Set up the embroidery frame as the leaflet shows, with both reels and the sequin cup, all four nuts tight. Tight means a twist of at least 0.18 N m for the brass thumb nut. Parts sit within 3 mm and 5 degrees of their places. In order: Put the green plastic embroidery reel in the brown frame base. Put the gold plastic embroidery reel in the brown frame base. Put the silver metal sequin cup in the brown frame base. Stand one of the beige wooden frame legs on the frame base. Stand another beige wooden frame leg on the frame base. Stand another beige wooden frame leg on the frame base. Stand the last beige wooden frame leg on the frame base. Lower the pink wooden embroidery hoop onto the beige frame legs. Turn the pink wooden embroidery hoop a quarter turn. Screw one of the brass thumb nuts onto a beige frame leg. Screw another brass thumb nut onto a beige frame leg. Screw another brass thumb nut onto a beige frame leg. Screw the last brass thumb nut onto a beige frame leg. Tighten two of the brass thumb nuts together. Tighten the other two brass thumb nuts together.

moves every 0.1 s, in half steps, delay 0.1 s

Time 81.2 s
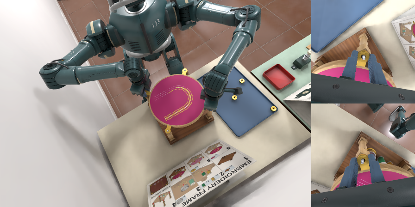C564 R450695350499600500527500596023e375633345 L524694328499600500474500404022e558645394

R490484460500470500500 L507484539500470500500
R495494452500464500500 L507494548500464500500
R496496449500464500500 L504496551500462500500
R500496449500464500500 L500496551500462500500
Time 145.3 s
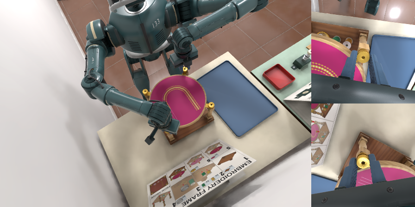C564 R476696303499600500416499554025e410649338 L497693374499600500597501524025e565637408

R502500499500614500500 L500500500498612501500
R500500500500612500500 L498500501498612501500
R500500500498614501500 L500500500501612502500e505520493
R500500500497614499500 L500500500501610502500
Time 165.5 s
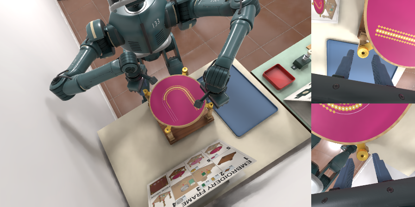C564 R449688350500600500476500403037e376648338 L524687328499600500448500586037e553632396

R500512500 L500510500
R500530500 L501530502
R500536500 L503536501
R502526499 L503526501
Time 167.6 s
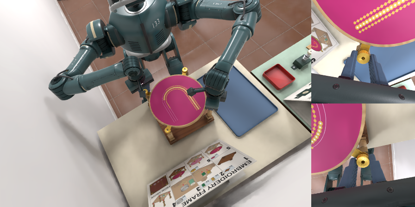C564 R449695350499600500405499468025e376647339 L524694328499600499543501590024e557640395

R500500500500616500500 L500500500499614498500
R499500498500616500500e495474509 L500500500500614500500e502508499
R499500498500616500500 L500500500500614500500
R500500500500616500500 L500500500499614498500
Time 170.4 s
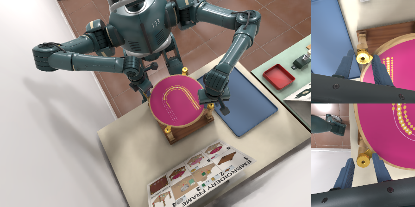C564 R449695350500600500584500446037e377621352 L524694328499600500406499467037e559650393

R500502500500392500500 L500500500500388500500
R499500498500390500500 L502500499498388501500
R499500498500392500500e495526485 L501500502499388503500e500486504
R500500500500392500500 L501500502501388502500
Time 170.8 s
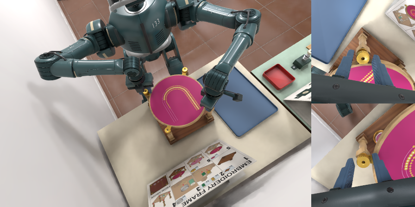C564 R449695350500600501597500525037e375628347 L524694328499600499462499408037e559648394

R498500501500390500500 L500500500501388502500
R500500500500390500500 L499500498500388500500
R500502500500392500500e499522489 L500500500500388500500
R500500500500392500500 L501500502501386502500
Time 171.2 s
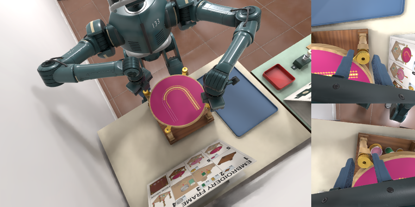C564 R449695350499600501547500588037e375634344 L524694328499600499543500410037e559646394

R500500500500390500500 L501500502501386502500e497484504
R500500500500390500500 L502500499500388500500
R500502500500392500500 L500500500500388500500
R500502500500390500500e500520491 L500500500500388500500
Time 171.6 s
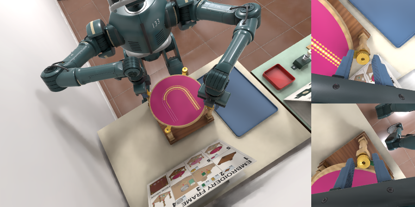C564 R449695350499600501468499595037e375639342 L524694328499600499596501473037e558644395

R500500500500390500500 L500500500500388500500
R500500500500392500500 L500500500500388500500
R498500501500392500500 L500500500500388500500
R500500500500390500500e500518496 L500500500500388500500e495482504
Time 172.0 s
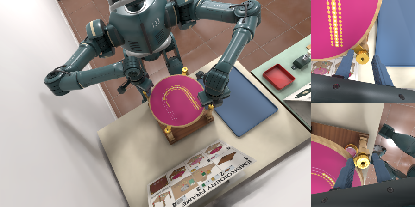C564 R449695350499600500409499541037e375644340 L524694328499600499584501554037e558641395

R500500500500390500500 L498500501501388502500
R500500500500392500500 L500500500500388500500
R500500500500392500500 L500502500500386500500
R500500500500390500500e505514496 L500500500500386500500
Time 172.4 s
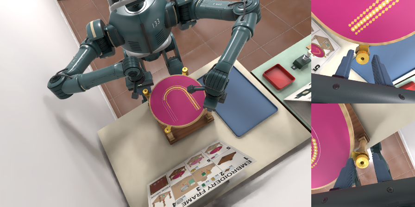C564 R449695350500600500408500462037e375649338 L524694328499600499516501599037e556638396

R500500500500390500500 L500500500500388500500
R500500500500390500500 L503500501500388500500e491480504
R500502500500398500482 L500500500500396500482
R500500500500436500500 L500500500501434502500
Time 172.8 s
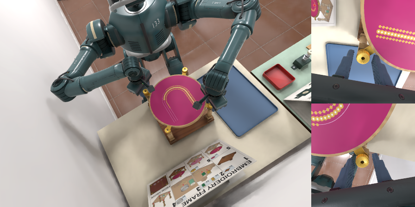C564 R449695350500600501465500406036e376653337 L524694328499600499437500578037e554634396

L500500500
hold
R500500500498508501500 L500500500500508500500
R500500500498546501500 L500500500499548498494
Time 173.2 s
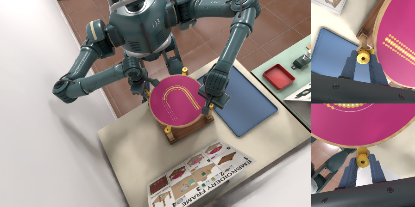C564 R449695350500600501483501402025e376653337 L524694328499600500424499564025e554634396

R500500500500588500500e495482504 L500500500499590498500
R500500500500608500500 L500500500500608500500
R500500500500612500500 L500500500500612500500
R500500500500612500500e495476507 L500500500500612500500
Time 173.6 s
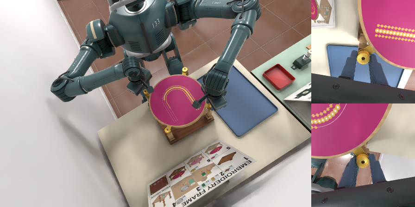C564 R449695350499600500427500431025e376650338 L524694328499600499478500598025e556637396

R499500498500612500500 L500500500500612500500
R499500498500610500500 L500500500500612500500
R499500498500612500500 L500500500500614500500e504510500
R499500498500612500500e495476509 L498500501500614500500
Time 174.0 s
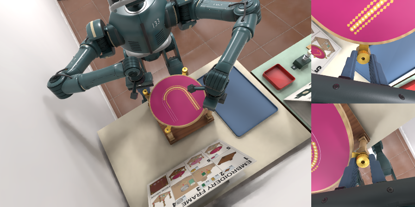C564 R450695350500600501400500508025e375645340 L524694328499600500558501581025e557641395

R500500500500612500500 L498500501499612498500
R498500501500612500500 L500500500500612500500
R498500501500612500500e498474510 L500500500500614500500
R498500501501610502500 L500500500500614500500
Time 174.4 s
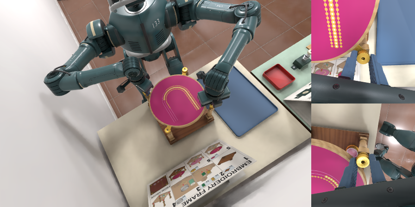C564 R450696350500600501440500580025e374640341 L524694328499600500599501510025e558643394

R498500501501610502500 L500500500500612500500
R498500501500612500500 L500500500500612500500
R498500501500612500500e500472513 L500500500498612501500e503506501
R498500501501610502500 L500500500497612499500
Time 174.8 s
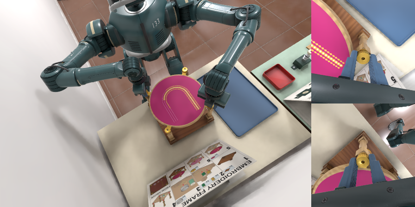C564 R450696350500600500518500598025e374635344 L524694328499600500574501433024e559646394

R499500503501612502500 L500500500499614498500
R499500503500612500500e505472515 L500500500499614498500
R499500503500612500500 L500500500499612498500
R501500502501610502500 L500500500499612498500
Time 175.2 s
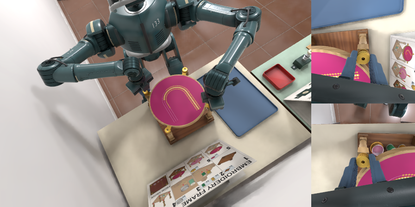C564 R449696350500600500585500552025e375629347 L524695328499600499498499400024e559648394

R501500502501610502500e509468518 L499500498499614498500
R501500502500612500500 L499500498500612500500
R501500502500612500500 L499498498500612500500e499502498
R501500502500610500500 L499498498499614498500
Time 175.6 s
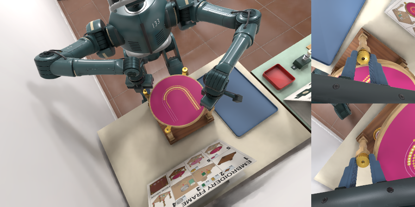C564 R449696350499600500596501471025e376622351 L524695328499600500424499435024e559650393

R501500502500610500500 L499498498499612498500
R503500501502610499500e513464527 L499498498499612498500
R503500501502604499500 L497498499500606500500
R502500499500566500500 L497498499500566500500
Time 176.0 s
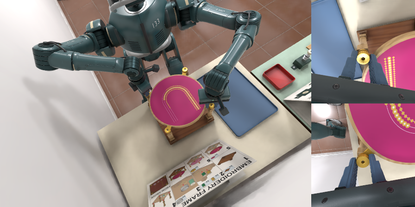C564 R449696350499600501544501410024e379615356 L524695328499600500401499513024e560652393

L497498499500524500500
hold
hold
R500500500500454500513 L500498500498454501513
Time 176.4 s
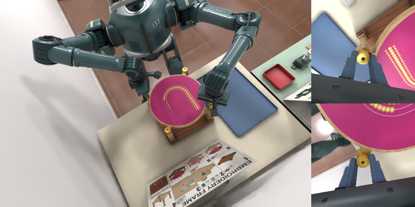C564 R449696350499600501526501403024e379614357 L524695328499600500405499532024e559652393

R500500500500408500500 L500500500498406501500e499486503
R500500500500390500500 L500500500501388502500
R499500498499388498500 L498500501501388502500
R499500498500388500500 L500500500501388502500
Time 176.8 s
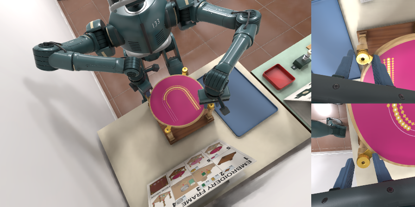C564 R449696350499600501579501439037e377621351 L524694328499600499405499468037e559650393

R498500501500390500500 L500500500500386500500
R500500500500390500500e494526483 L500500500500386500500
R500502500500390500500 L500500500501388502500
R500502500500388500500 L500500500501388502500
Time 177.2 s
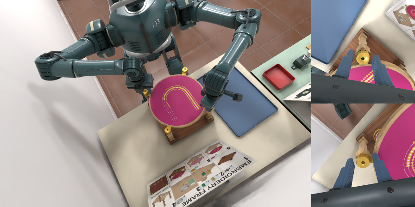C564 R449696350499600501598501517037e375628347 L524694328499600499462499408037e559649393

R500500500500388500500 L501502502500388500500e501488506
R500500500500390500500 L500500500500388500500
R500500500500390500500e497520490 L500498500498386501500
R500500500500390500500 L500500500499386503500
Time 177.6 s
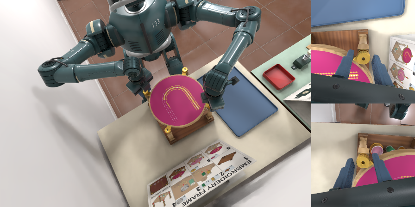C564 R449696350499600501553500585037e375634344 L524694328499600499544500410037e559646394

R500500500500388500500 L501500502501388502500
R500500500500388500500 L502500499501388502500e496484502
R498500501500390500500 L500500500500388500500
R498500501500390500500e498520492 L500500500500388500500
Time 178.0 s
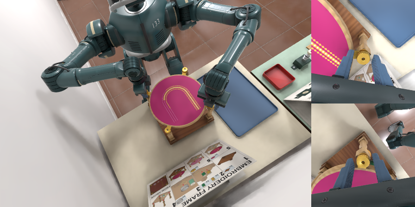C564 R449696350499600500473499596037e375639342 L524694328498600499596501473037e558644395

R500502500500388500500 L500500500500388500500
R502500499500390500500 L500500500501388502500
R500500500500390500500e501520493 L500500500501386502500
R500500500500388500500 L500500500500388500500
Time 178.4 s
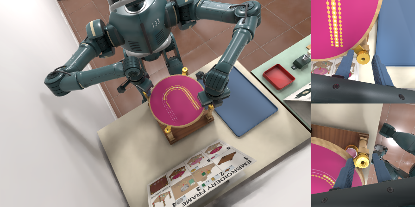C564 R450696350499600500411500545037e375644340 L524694328498600499584502554037e558642395

R498500501501388502500 L500500500500388500500e493482503
R500500500501390502500 L500502500501388502500
R500502500500390500500e502518495 L500500500500388500500
R500502500500388500500 L501500502500388500500
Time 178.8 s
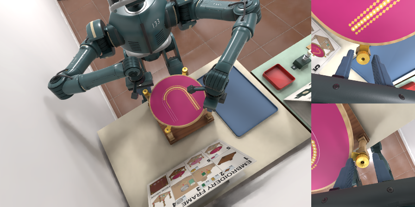C564 R449696350499600500407499464037e376649338 L524695328499600499516501599037e556638396

R500500500500388500500 L501500502500388500500
R502500499500390500500e505516496 L501500502501386502500
R499500498500398500482 L500500500501396502482
R500500500500434500500 L500500500500434500500
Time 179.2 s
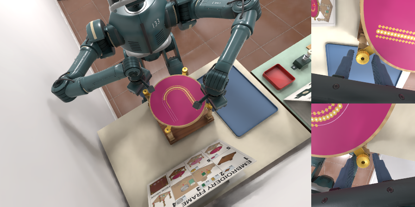C564 R449696350500600500464500407037e376653337 L524695328499600499437500578037e555635396

L502500499500476500500
R500500500
hold
L500500500500500500494
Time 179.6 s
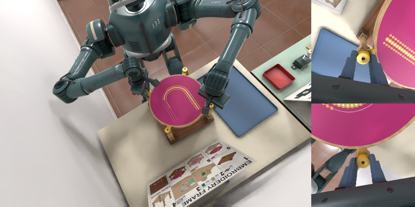C564 R449696350500600500482500402024e376653337 L524695328499600499423499564025e555635396

R500500500500508500494 L498500501500508500500
R500500500500546500500 L497500499500548500500e499500498
R500500500500588500500 L499500498500590500500
R500500500500608500500e496478506 L500500500500608500500
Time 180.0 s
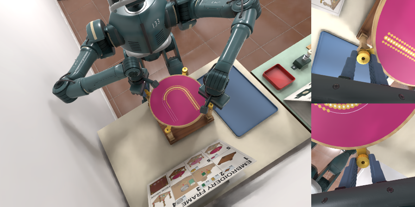C564 R449696350500600500460500408024e376652338 L524695328499600499441500581025e555636396

R500500500500610500500 L500500500500612500500
R500500500500610500500 L498500501499612498500
R500500500500612500500e496478506 L498500501499612498500
R500500500500612500500 L498498501500614500500
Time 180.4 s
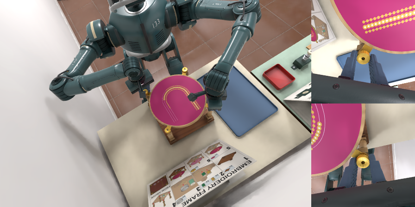C564 R450696350499600500405499467024e375647339 L524695328499600499520501598025e557639395

R500500500500612500500 L498498501500614500500
R499500498500612500500e497478508 L498498501500612500500e504510500
R498500501500612500500 L498498501500612500500
R498500501500612500500 L500498500500614500500
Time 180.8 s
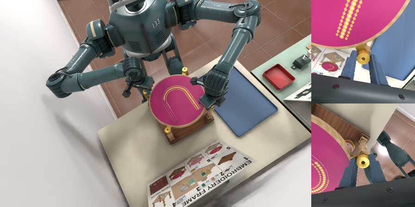C564 R450696350499600501413499549024e375643340 L524695328499600499586501550025e558642395

R498500501500612500500 L500498500500614500500
R498500501500610500500e499472512 L500498500500612500500
R498500501500610500500 L500498500500612500500
R498500501498612501500 L500498500500612500500e503506501
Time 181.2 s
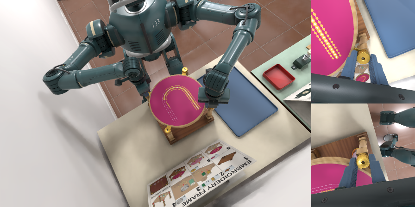C564 R450696350500600501477499597024e374638342 L524695328499600500595501468025e559646394

R498500501501612502500 L500498500497612499500
R498500501501610502500 L500498500497614499500
R498500501500610500500e502472514 L500498500499614498500
R498500501500612500500 L500498500499612498500
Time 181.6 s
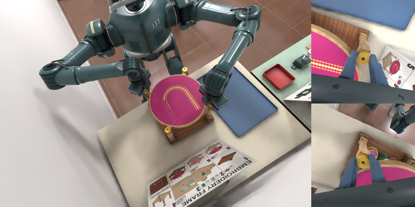C564 R450696350500600501557500582024e375632345 L524695328499600499539500408025e559648394

R499500503500612500500 L500498500499612498500
R501500502501610502500 L502498499499612498500e498502496
R501500502501612502500e509468518 L501498497499614498500
R501500502500612500500 L499498498499614498500
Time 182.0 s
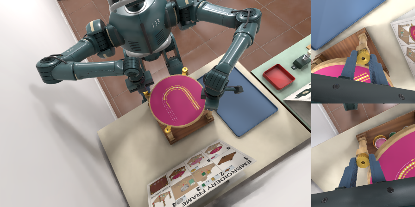C564 R449696350499600500599501513024e376626348 L524695328499600499458499409025e559649394

R501500502500610500500 L499498498499612498500
R501500502500610500500e509466523 L499498498500612500500
R500500500500610500500 L499498498500612500500
R500500500500610500500 L497498499499612498500
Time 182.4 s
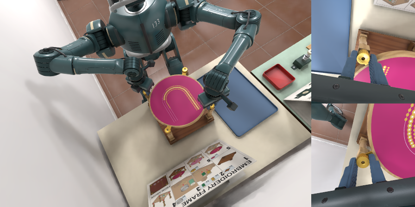C564 R449696350499600500576501435024e377619353 L524695328499600500404499472025e560651393

R500500500500604500500 L497498499497606499500
R500500500500566500500 L497498499500568500500
R500500500500524500500
hold
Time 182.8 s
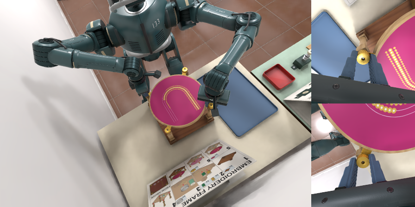C564 R449696350499600500526500403024e379615356 L524695328499600499405499532024e560653392

hold
R500500500500450500513 L498498501498454501513e502490504
R500500500500402500500 L498498501499408503500
R500500500500384500500 L500500500501392502500
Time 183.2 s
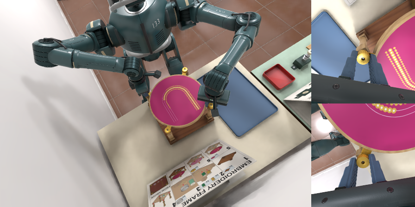C564 R449696350499600500548500413024e378618353 L524695328499600499400499509032e560651393

R500500500500384500500 L503502501501392502500
R500500500500382500500e493530481 L500500500501390502500e499488503
R500500500500382500500 L500500500501388502500
R500500500500384500500 L500502500500390500500
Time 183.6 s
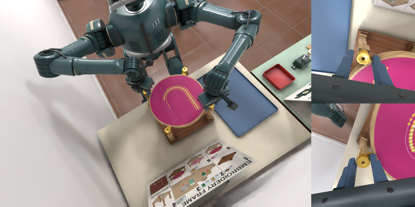C564 R449696350499600500598501482037e376626349 L524695328499600499426498433037e559650393

R500500500500384500500 L500502500500392500500
R500500500500382500500 L500500500501392502500
R500500500500382500500e498524487 L501498502501390502500
R500500500500382500500 L501500502501390502500e496484502
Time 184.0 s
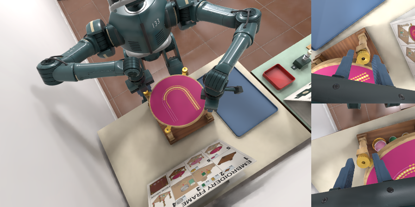C564 R449696350499600501577500564037e375632345 L524695328499600499498499400037e559648394

R500500500500384500500 L500500500500392500500
R500502500500384500500 L500500500500390500500
R500502500500382500500e499524489 L500500500500390500500
R500500500500382500500 L502500499500390500500
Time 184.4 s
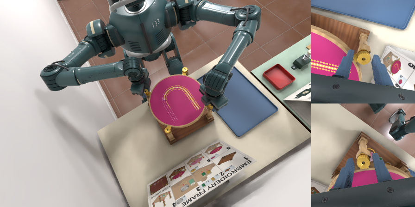C564 R449696350499600500500500600037e375638342 L524695328499600500572500431037e559646394

R500500500500382500500 L500500500499390503500
R499500498500384500500 L500500500499390503500
R500500500500384500500e501518493 L501500502500390500500e497484504
R500500500500384500500 L500500500502392499500
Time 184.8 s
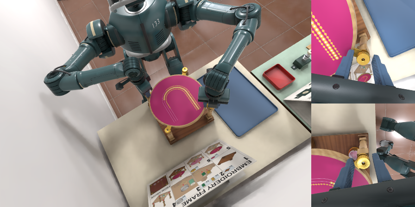C564 R449696350499600500423499564037e375643340 L524695328499600499600502506037e558643395

R500500500500382500500 L500500500501390502500
R500500500500382500500 L500502500501390502500
R500500500500390500482e502518495 L500500500500398500482
R498500501500432500500 L500498500500436500500
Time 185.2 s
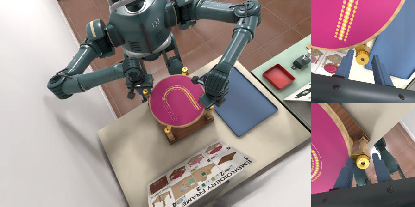C564 R450696350500600500402500481037e375648339 L524695328499600499564501577036e558641395

R500500500500476500500 L500500500500476500500
R500500500
R500500500500508500500 L500500500500510500500
R500500500500546500493 L500500500500550500494e500500500
